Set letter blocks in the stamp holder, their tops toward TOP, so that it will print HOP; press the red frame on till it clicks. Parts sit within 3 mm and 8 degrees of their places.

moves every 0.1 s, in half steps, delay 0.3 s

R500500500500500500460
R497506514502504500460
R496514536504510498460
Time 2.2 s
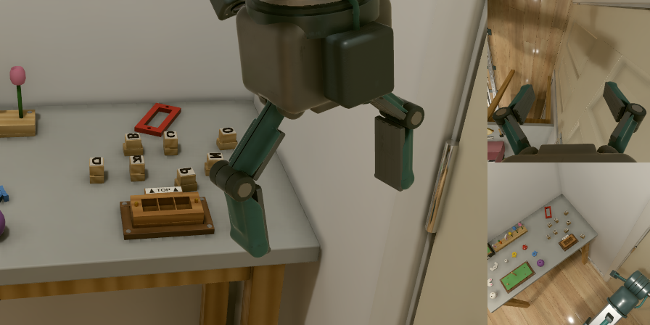C531 R516568347518598496583487554096e484520341

R492526566506518496460
R489534592508526494461
R486542609510532493500
R485544621512536493500
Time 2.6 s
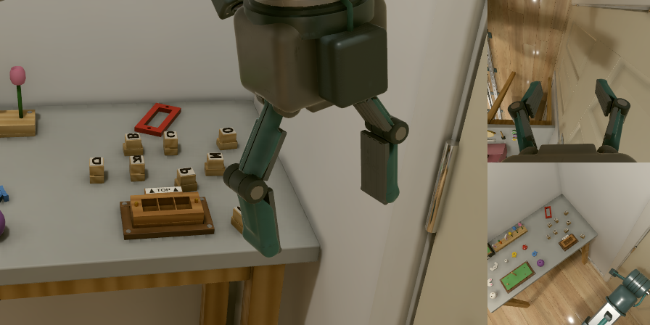C531 R516569350518598497585486551070e483520342

R483548625512536493500
R483548627514538493500
R483548627514538493500
R483548627516538493500
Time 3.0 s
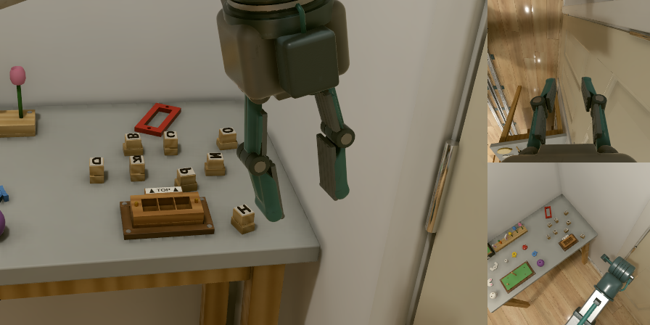C531 R514576368522598499592480534038e481526356

R485548627516536495500
R485548625516536495500
R485548625516538495500
R483548625516538495500
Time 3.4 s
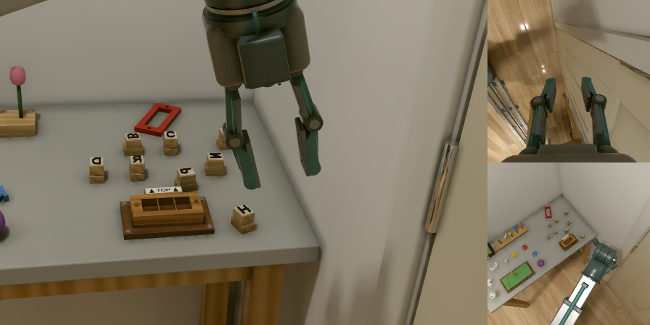C531 R512584389526597501596474511038e477533373

R483548627518538495500
R483548627518538495500
R483548627518538495500
R483546625518538495500
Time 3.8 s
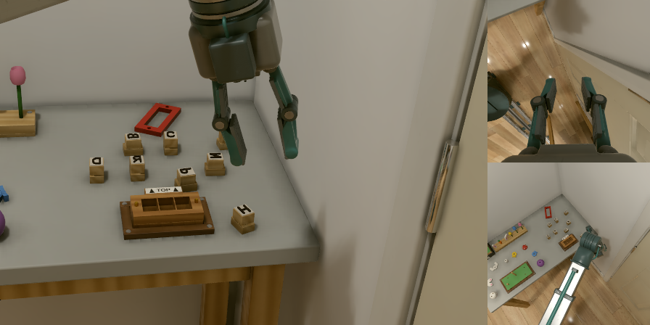C531 R509592410529596504595471488038e474541390

R485548625520538495500
R483548625520538495500
R483548627520538497500
R483548627520540497500
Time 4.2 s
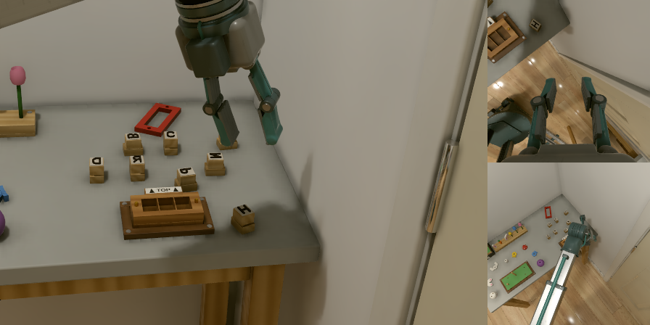C531 R507600431533594506589471464038e471548408

R485548627522540497500
R485548627522538497500
R485546625522538497500
R483548625522538497500
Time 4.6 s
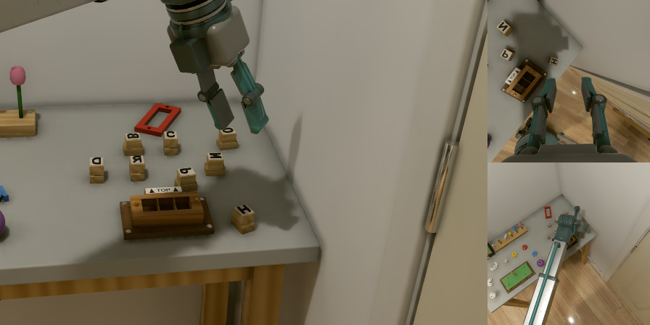C531 R505608453537592509577474442038e467556426

R483548627524538497500
R483548627524538497500
R483550625524538499500
R485552623524536499500
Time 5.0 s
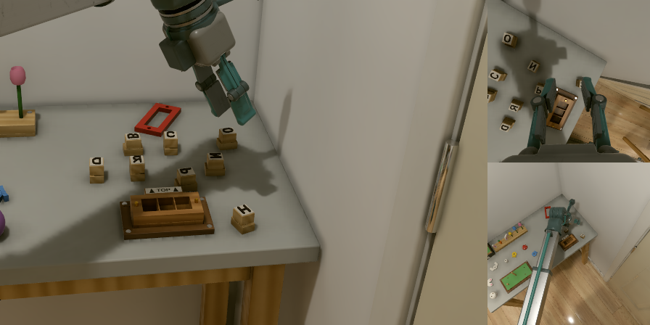C531 R502616474541590511562481424038e464564445

R488558615522534499500
R492568602520530499500
R500572576516522499500
R506572544
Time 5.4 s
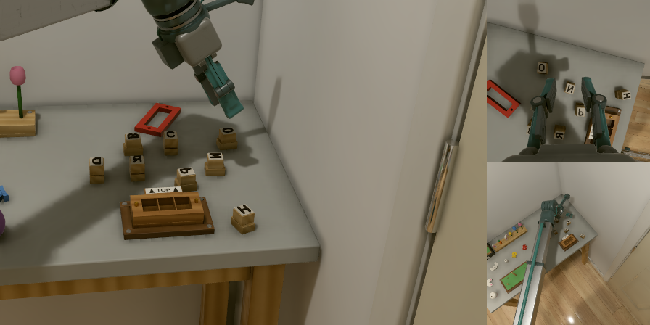C531 R500624492545588514546491412038e461572463

R509564521
R508552508
R506536504
R504520502
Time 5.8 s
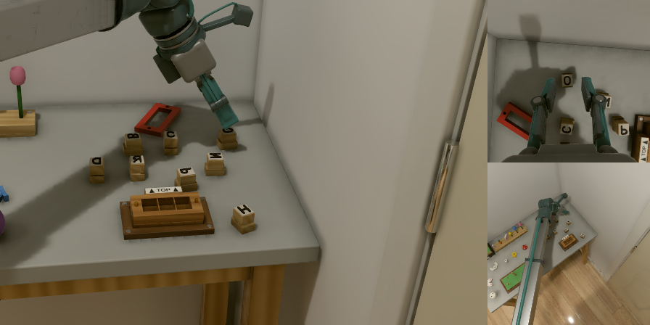C531 R500637507548587515532499405038e460584476

hold
hold
hold
R500502500
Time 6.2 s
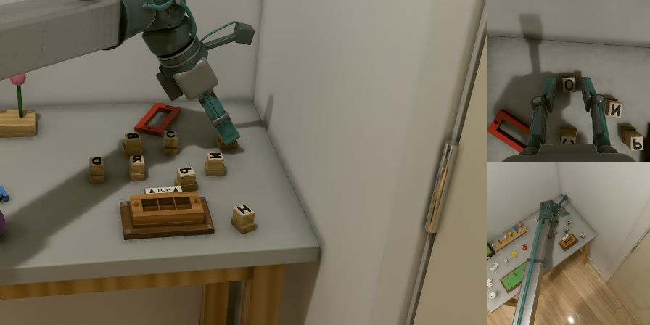C531 R501643508548587516532500405038e461590477

R500504498500500500474
hold
hold
hold
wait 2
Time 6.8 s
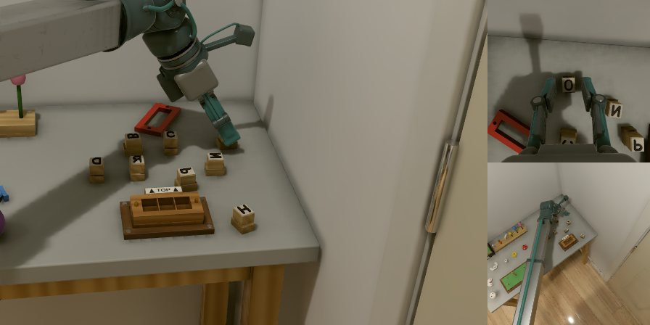C531 R501643507548587516532500405038e461591477

hold
hold
R500496500500500500490
R500474500
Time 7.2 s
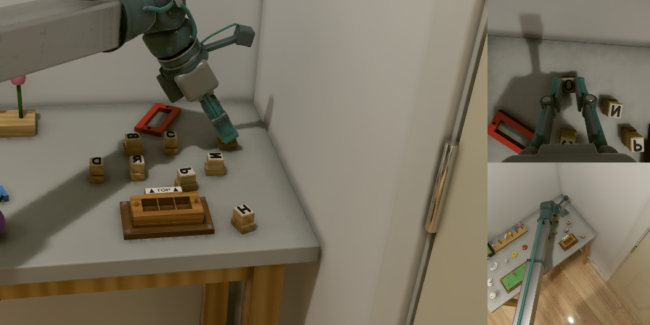C531 R501643507548587516532500405019e461591477

R498448494500496502500
R490430467494474508500
R480428435489450513500
R469448402487424515500
R462468384487406515500
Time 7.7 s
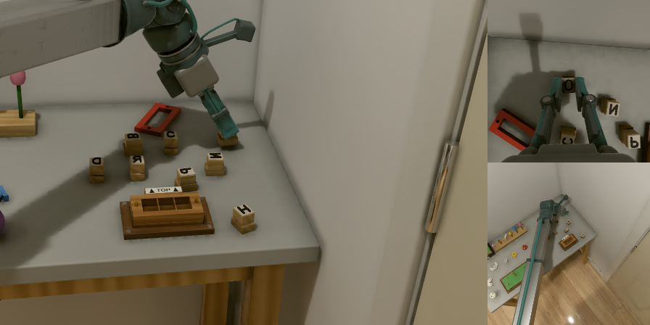C531 R501640507547587516533500405019e461588477

R459488376491396514500
R459496374497392510500
R459498372506392506500
R459500374512394503500
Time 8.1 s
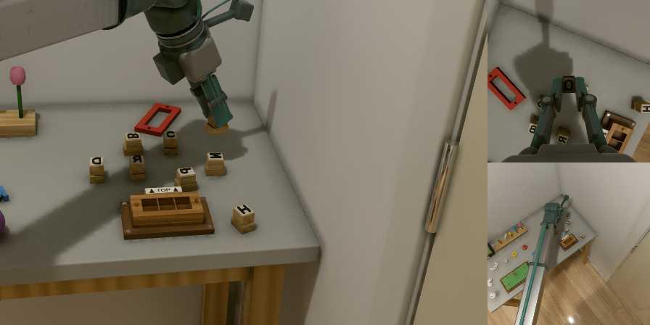C531 R497630494533591525564498423019e464577459

R460504382518400499500
R464510394520410497500
R474522420518432497500
R483530447512456497500
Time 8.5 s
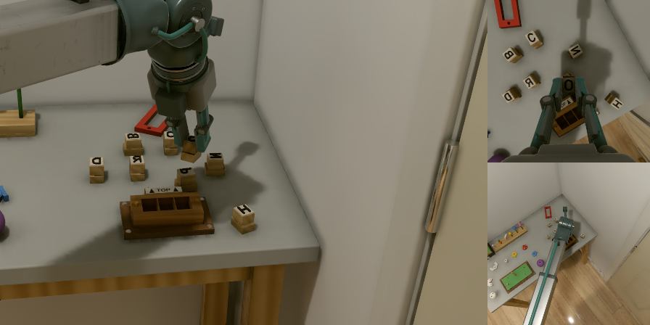C531 R490630473509592539597502474019e468576432

R491526473506478498500
hold
hold
hold
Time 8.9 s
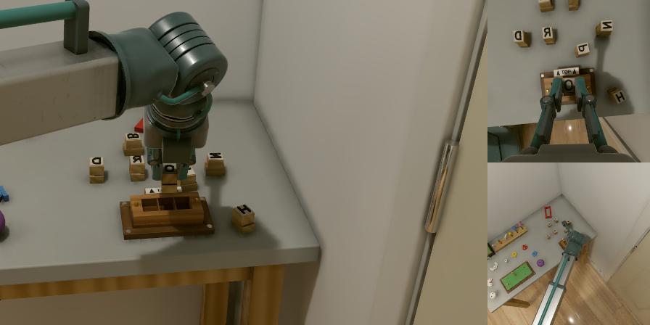C531 R484632458491587548599500517019e472581413

hold
R502502500
R504506496
R504510496
R502512496
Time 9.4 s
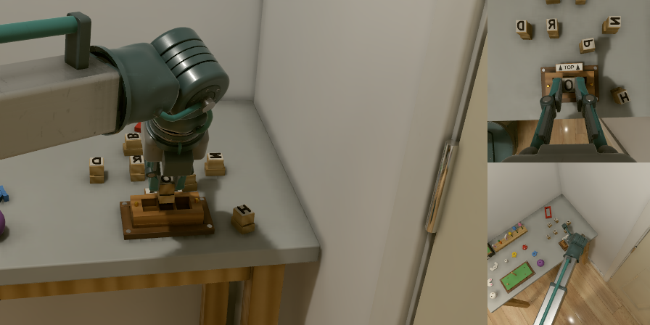C531 R484634457490587549598500521019e472582411

R500510498
R500510500
R500510500
R502512500
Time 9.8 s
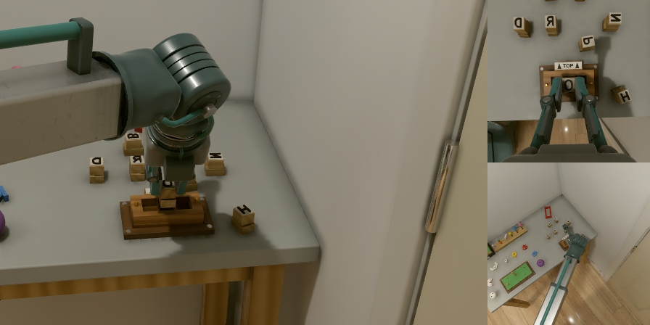C531 R484636456490587549598500521019e472584411

R500512500
R500512500
R500510500
R500508500
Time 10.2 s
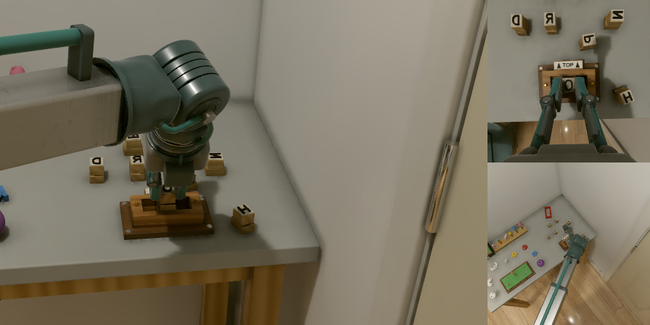C531 R484638456490587549598500521019e472585411

hold
R500504500
R500502500500498500510
R500502500500498500509
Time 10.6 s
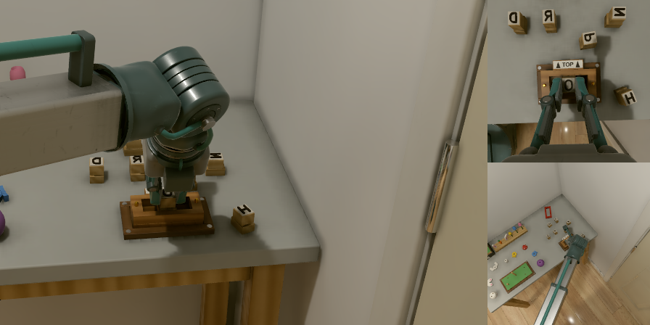C531 R484639456490587549598500521019e472587411

hold
hold
hold
hold
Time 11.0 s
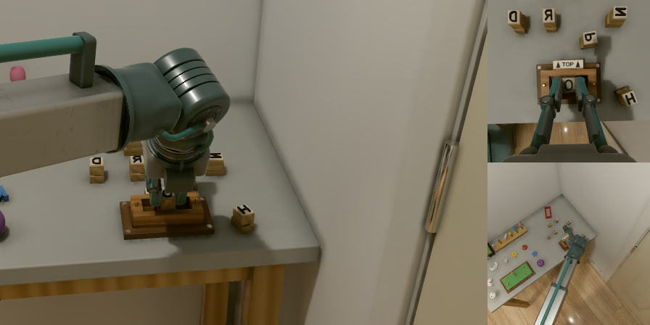C531 R484640456489587549598500521023e473587411

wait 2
R500476500500500500513
R502452508
R510442537500494500500
R520454569500488500500
R527488594500482500500
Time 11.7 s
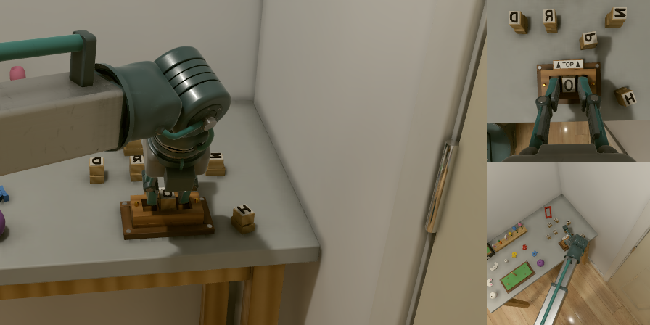C531 R485638456489587549598500521028e473587411

R527518600500482500500
R518544579500486500500
R509558555
R502558530500496500500
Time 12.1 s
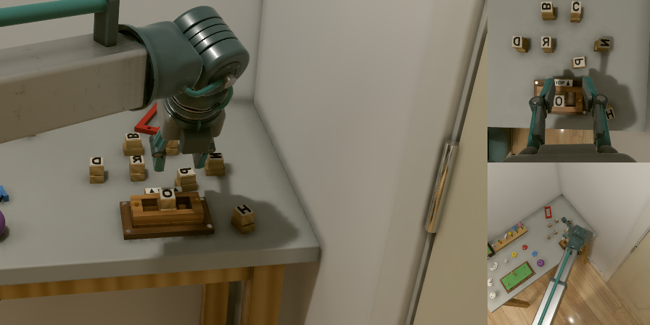C531 R488632467486587548596500528041e477580420

R497548516
R498528506
hold
R500504500
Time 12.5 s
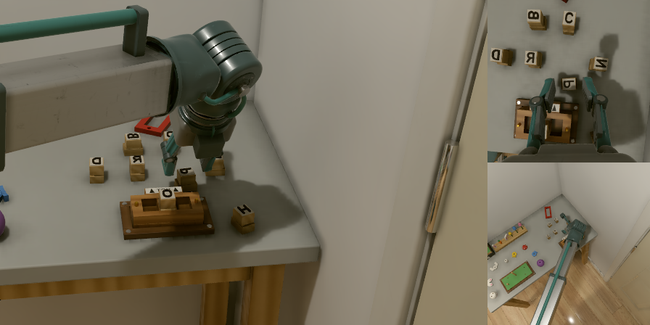C531 R490641476484587547594500533041e482587431

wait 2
R502502498
R502502494500500500474
hold
R502500496
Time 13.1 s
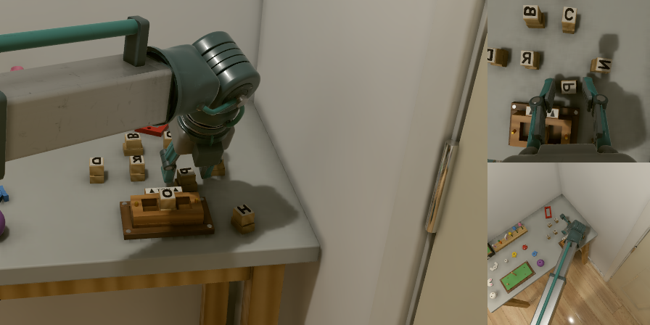C531 R489643477484587547594500533041e482591432

hold
hold
hold
hold
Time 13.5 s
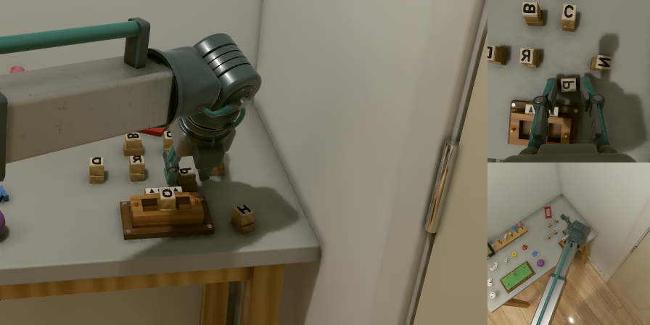C531 R490643476484587547594500533029e482591431

hold
R500496500
R500472500500502500490
R498446498498508500500
R491430485488536503500
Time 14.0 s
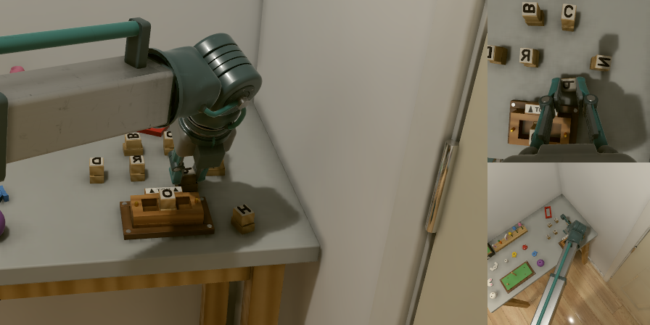C531 R490643476484587547594500533021e482591431

R481430473478566505500
R474446461472594504500
R472464456474608501500
R472480454480616497500
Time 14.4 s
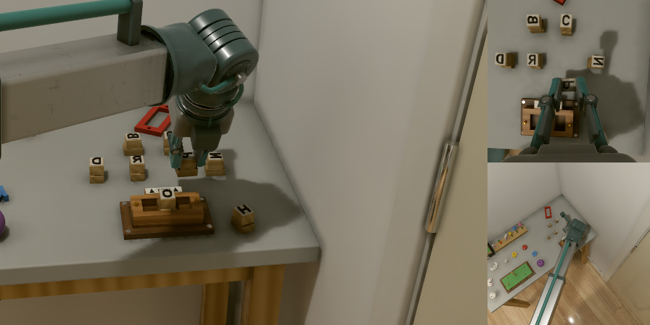C531 R489635475488588545597502523021e480584431

R472490454488618493500
R472494454497618490500
R472496454503616486500
R472498456509608482500
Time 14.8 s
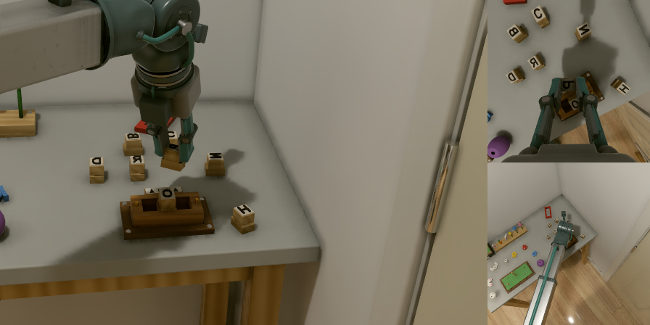C531 R484629468511594532593502463021e465575430

R474502461513598479500
R480508467515578479500
R485516475513556483500
R493514486509532490500
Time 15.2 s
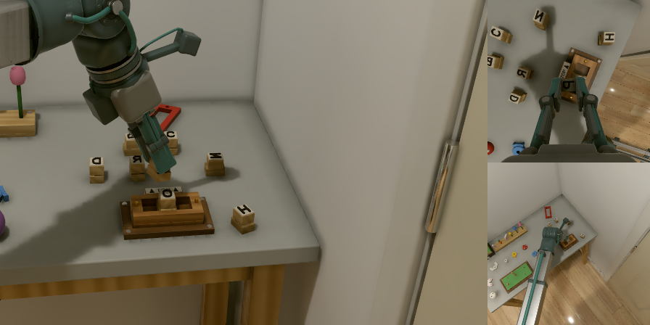C531 R480629460535592518551497414021e447575429

hold
hold
R500502500500502500500
hold
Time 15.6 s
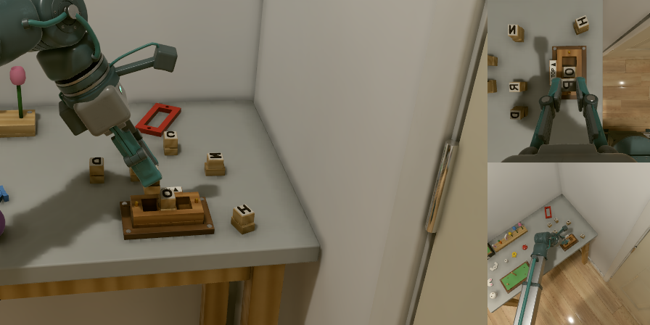C531 R477631456548587511522500403021e437579429

hold
hold
R500502498
R498504498
R498508498
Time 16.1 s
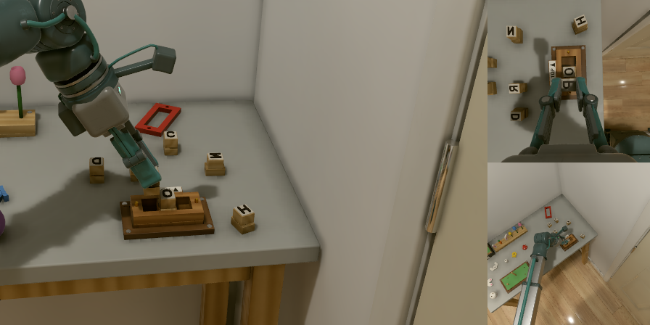C531 R477631456549587510521500402021e436579429

R498510500
R498512500
R500514500
R500514500
R500514500
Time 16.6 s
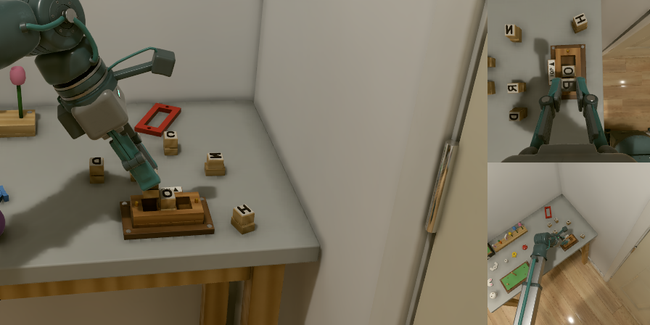C531 R477632456549587510521500402021e436580429

R500512500
R500512500
R500512500
R500514500
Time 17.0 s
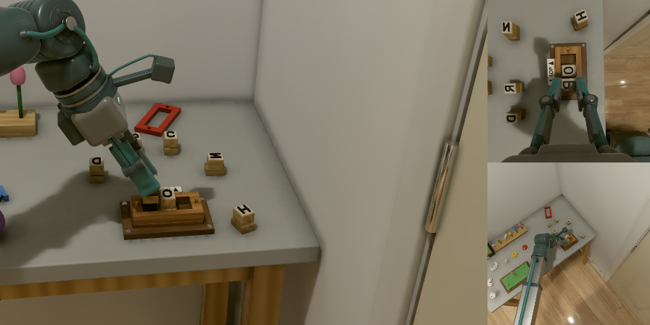C531 R477634456549587510521500402021e436582429

R500512500
R500512500
R500512500
R500516500
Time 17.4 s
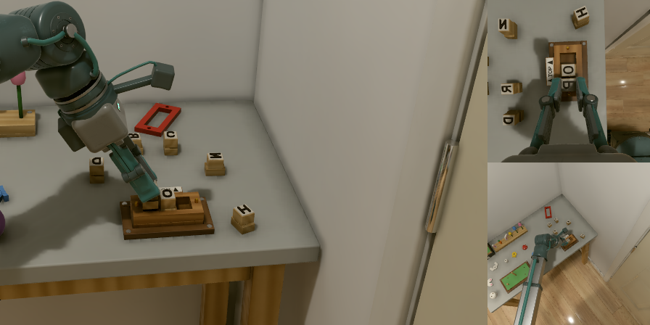C531 R477636456549587510521500402021e436584429

R500512500
R500510500
hold
R500504500
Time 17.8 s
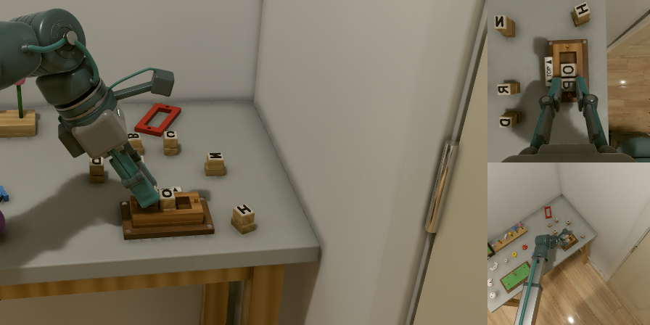C531 R477639456549587510521500402021e436586429

R500502500500500500510
R500500500500500500509
R500500500
hold
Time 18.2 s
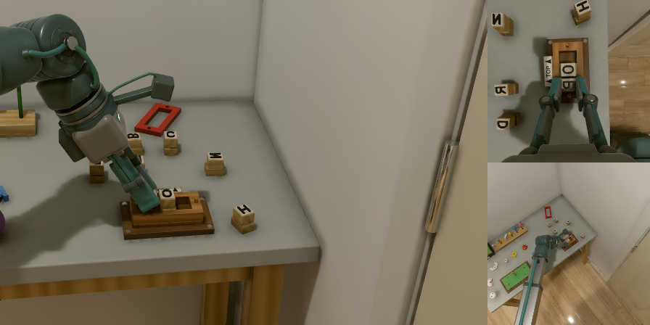C531 R477640456549587510521500402021e436587429

hold
hold
hold
hold
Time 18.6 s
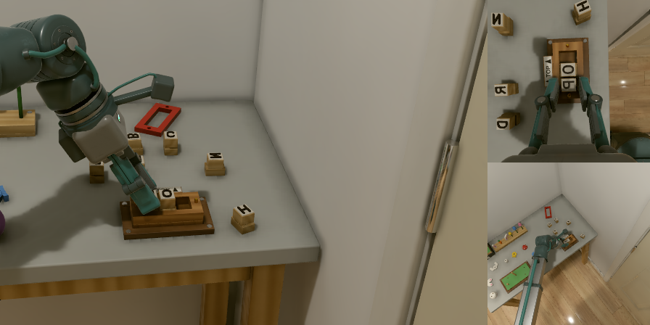C531 R477640456549587510521500402030e436587429

R500476500
R508454498500498500500
R538442498500486500500
R572450498500474502504
R604470500500462502500
R620494499500458500500
R620514499500458498500
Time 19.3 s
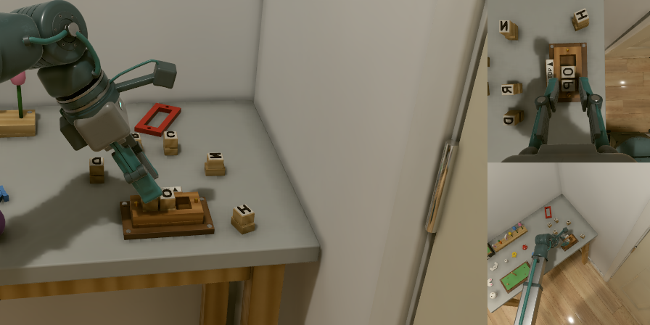C531 R478634456548587511523500403030e438582428

R612530500500464498500
R584546503500474498500
R556556505502484498500
R528556506
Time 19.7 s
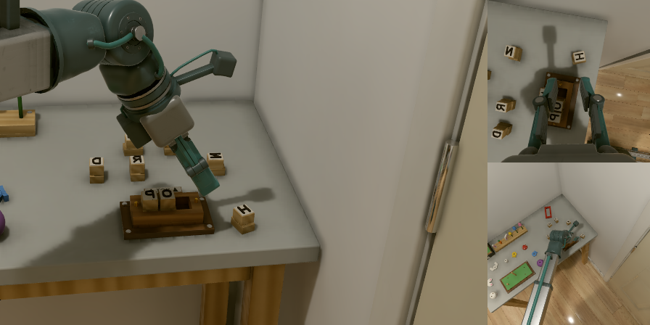C531 R497632455544587521544500410034e456580424

R514544505
R506528502500500500500
hold
hold
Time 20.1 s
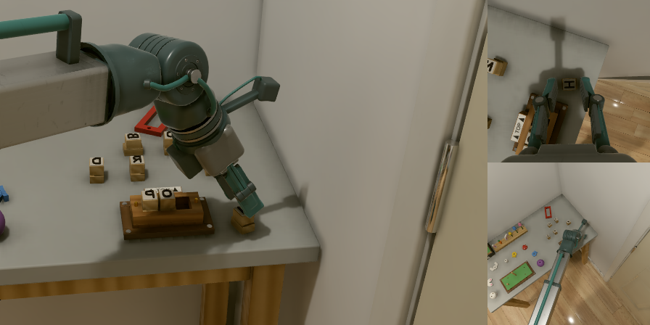C531 R508640456542587527554500416034e468587422

hold
R500500500500500500481
hold
hold
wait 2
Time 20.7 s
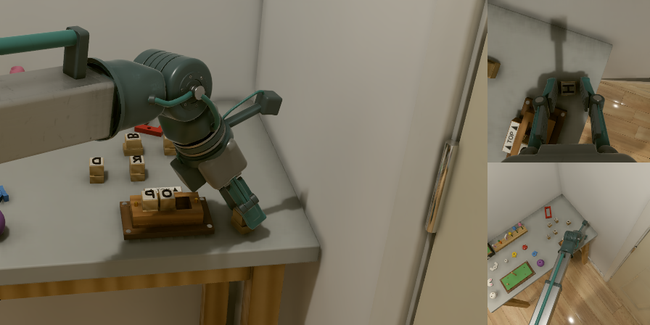C531 R509643456542587527554500416034e468590422

hold
hold
hold
R500496500500500500490
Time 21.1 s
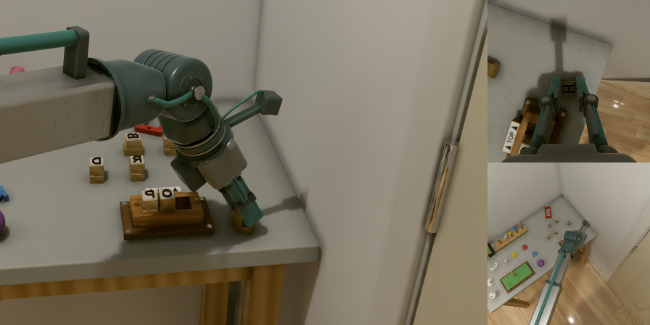C531 R509643456542587527555500416022e469591422

R500474500
R496450500500502500500
R478428503500510500500
R456424506498522502500
R435438508498534500500
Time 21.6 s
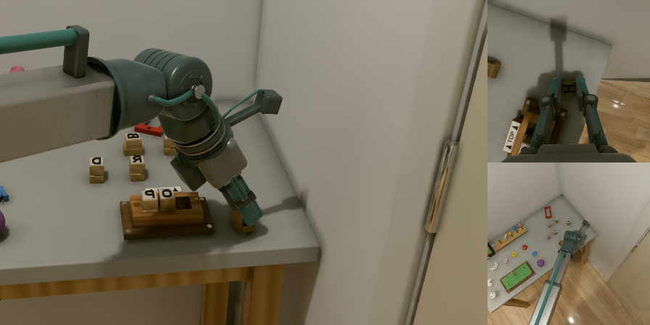C531 R509642456542587527555500416021e468590422

R423460508498540500500
R425482508500540500500
R432496506502536498500
R448510505502528498500
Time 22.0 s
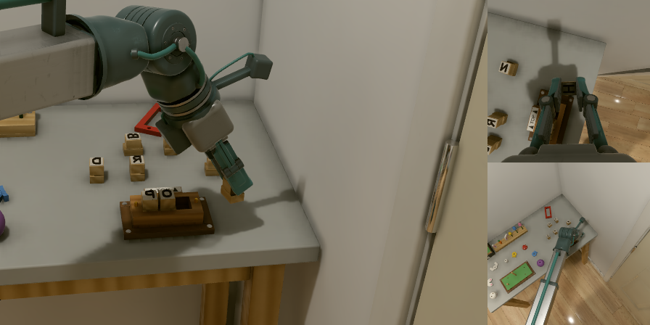C531 R503631457544587523546500411021e462579425

R462518504500520500500
R480516503500512500500
hold
hold
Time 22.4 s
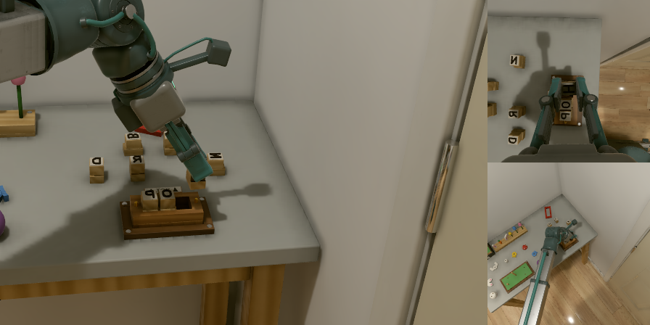C531 R493629458548587514528500404021e450578430

hold
hold
R500502500
R498506502
